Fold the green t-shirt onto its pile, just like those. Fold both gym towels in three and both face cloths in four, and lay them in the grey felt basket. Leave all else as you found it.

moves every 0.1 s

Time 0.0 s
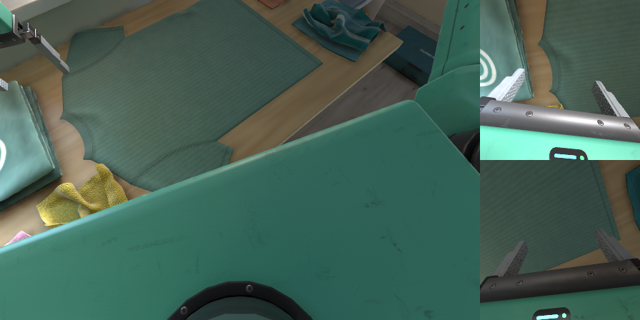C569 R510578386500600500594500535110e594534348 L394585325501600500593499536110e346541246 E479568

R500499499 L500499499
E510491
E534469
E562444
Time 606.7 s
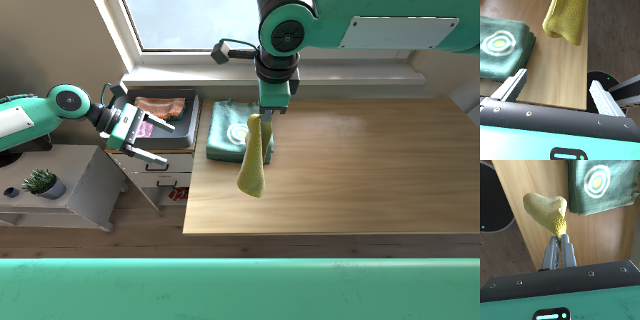C556 R515582333500598521500479598005e608530316 L452609335577564500501500400103e345565269 E500554

hold
hold
hold
hold
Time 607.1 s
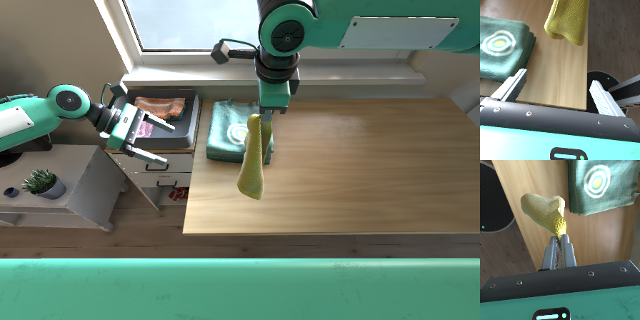C556 R515582333500598521500479598005e608530316 L452609335577564500501500400103e345565269 E500554

R501499499500499500500
R501499499500498500500
R501499499500498500500 L502500498
R501499499500497500500 L502501498
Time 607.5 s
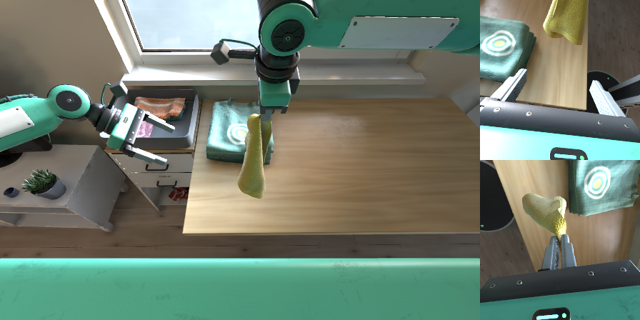C556 R515582334500598521498479598005e608531316 L453609335577564500501500400103e345566269 E500554

R501499499500495499500 L502502498
R501500499499493499500 L502502497
R501500499499492499500 L502503497500500499500
R502500499500491498500 L502503497500500499497
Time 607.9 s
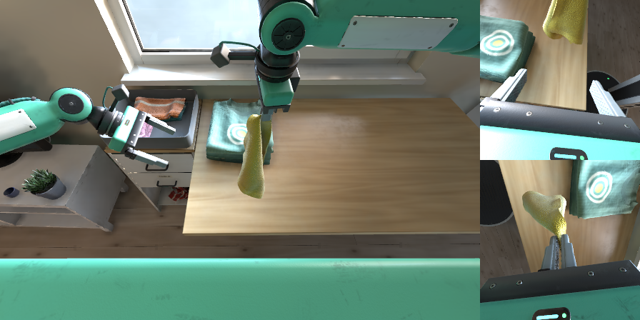C556 R515582334499598520488480597005e608531316 L453611334577563500500500400103e345566269 E500554

R501500500500490498500 L502504496500500499500
R501500500499488498500 L503505496
R501500499499487498500 L503505496500500499500
R502500499500487497500 L503505496500500499497
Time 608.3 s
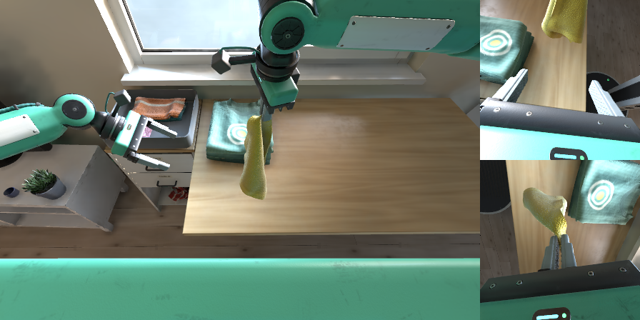C556 R515583334499598519470482594005e608533316 L454613333578562500500500400100e345567268 E500554

R502500500500487497500 L503505495500500499500
R501500500499487498500 L503505495500500499500
R501500500499487498500e500500500 L503505496500500499500
R501500500500487498500 L503505496501500499497
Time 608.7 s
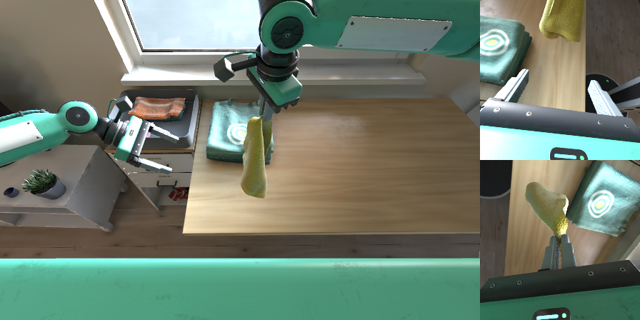C556 R515583334500598518453484587005e608533317 L455615331579561500500499400097e345568268 E500554

R501501500500486497500 L503506495501500499500
R502501500499486497500 L503506495500500499500
R502501500499487498500 L503505496500501499500
R502501500500487498500 L503505496500501499497
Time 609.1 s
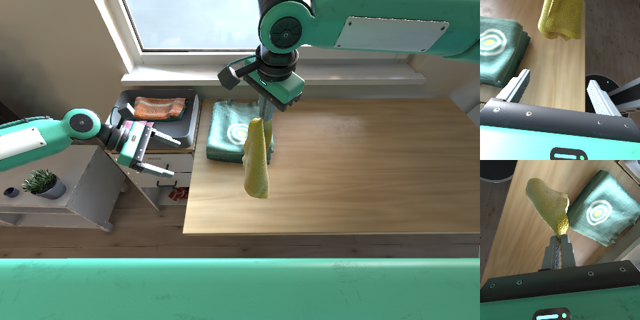C556 R516584335500599517434488574005e608534317 L456619330580559500500500400094e345569267 E500554

R502502500500487498500 L503505495500500499500
R502502499499486498500 L503505495500500499500
R502502499499486498500 L503505496500500499500
R502503500500487498500 L503506496500500498496
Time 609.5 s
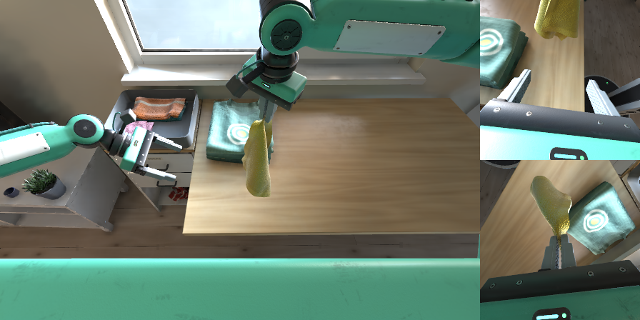C556 R516585335500599516421490560005e608536317 L456621328581558500500500400091e345571267 E500554

R502504500500487498500 L503506495
R502504500499487498500 L502505495
R502504500499487498500e501502500 L503505496500500499500
R502505500500486498500 L503506496500500499497
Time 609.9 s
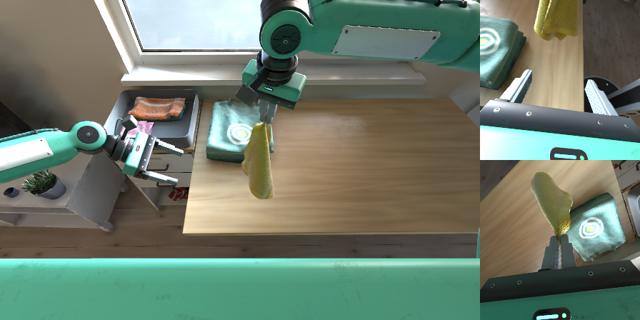C556 R516587336500599515410494543005e609537317 L457624327582557500500500400087e345572266 E500554

R502506500500486498500 L503505495500500499500
R503507500499487498500 L503505496
R503507501499488498500 L503505496500500499500
R502508501499489499500 L503505496500500499500
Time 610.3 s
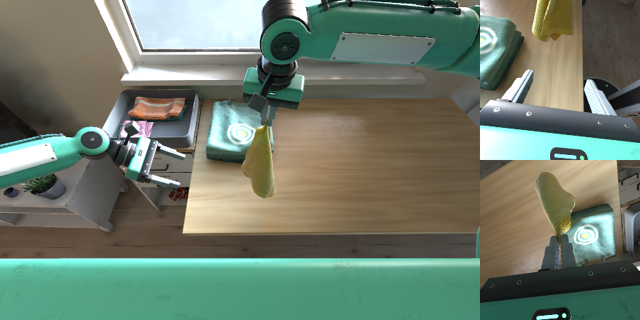C556 R517591337500599513402497521005e609539317 L458627325584555500500500400084e345573266 E500554

R501510500499492499500 L502504496500500499500
R502513499499495499500 L502503497501500499497
R502513500499496500500 L502503497
R502513500499497500500 L502502497500500499500
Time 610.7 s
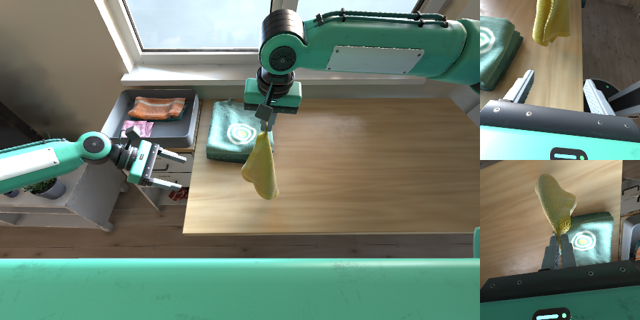C556 R517595337500599512401499512005e610543318 L459629324584554500500500400081e345574265 E500554

R502511500499498500500 L502501497
R501508499499498500500 L501501498
R501505499 L501501498
R501503499500499500500
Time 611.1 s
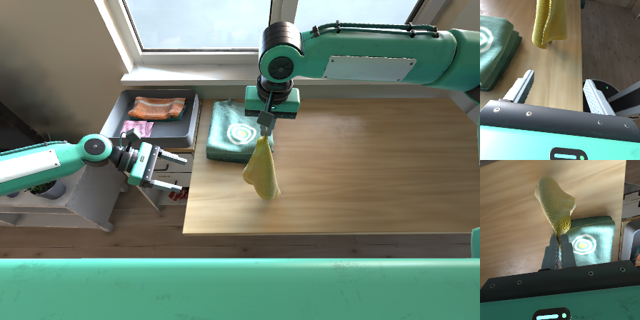C556 R518600337500599510400499509005e610546318 L459630324585553500500500400081e345575265 E500554

hold
hold
hold
hold
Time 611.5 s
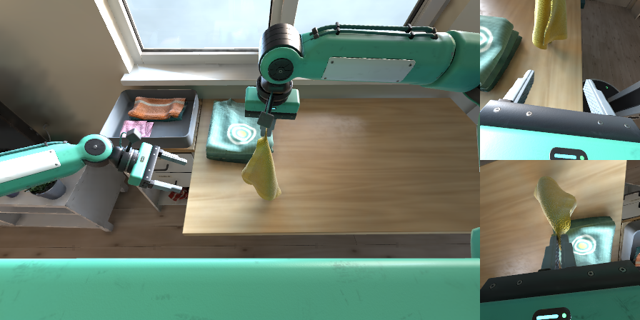C556 R518601337500599510400499508005e610546318 L459630323585553500500500400081e345575265 E500554

hold
hold
hold
hold
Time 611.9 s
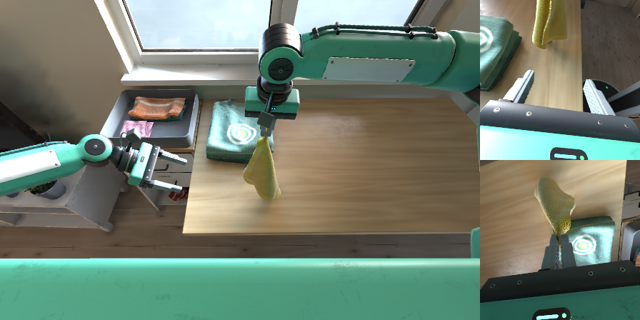C556 R518601337500599510400499508005e610546318 L459630324585553500500500400081e345575265 E500554

hold
hold
hold
hold
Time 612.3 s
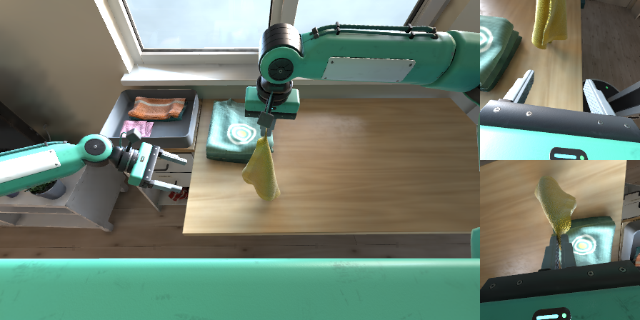C556 R518601337500599510400499508005e610546318 L459630324585553500500500400081e345575265 E500554

hold
hold
hold
hold
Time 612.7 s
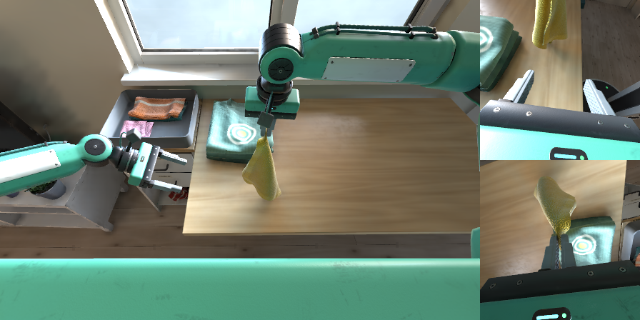C556 R518601337500599510400499508005e610546318 L459630324585553500500500400081e345575265 E500554

hold
hold
hold
hold
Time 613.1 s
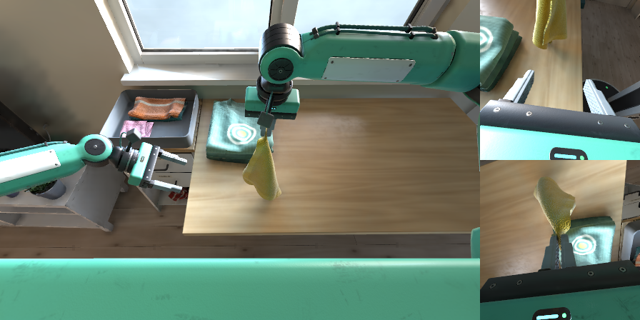C556 R518601337500599510400499508005e610546318 L459630324585553500500500400081e345575265 E500554

hold
hold
hold
hold
L505501501500501499497
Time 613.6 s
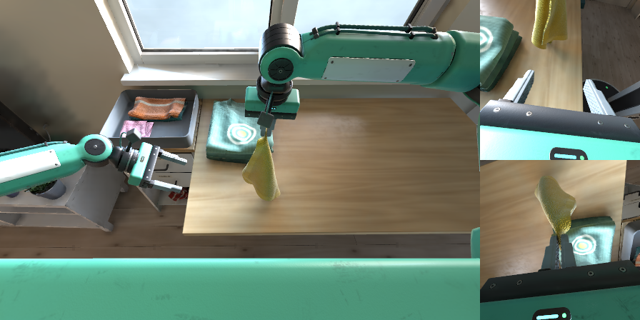C556 R518601337500599510400499508005e610546318 L459630324585553500500500400081e345575265 E500554

L511504502e506505513
L519508505500502497492e510510520
L525510508500503495486
L530513509499504495500
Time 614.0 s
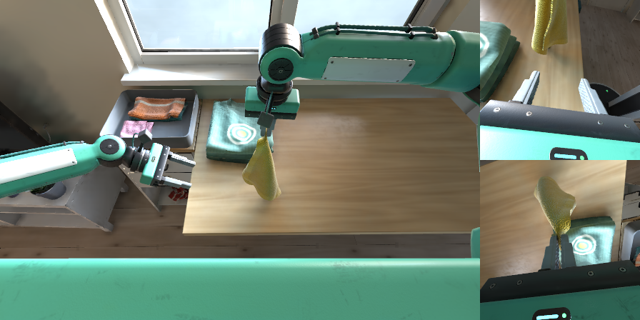C556 R518601337500599510400499508005e610546318 L466634326587549497496500400064e349579273 E500554

L533514510499504494492
L534514510500504494500
L533514509500504494493
L533515509500504494500e527526523
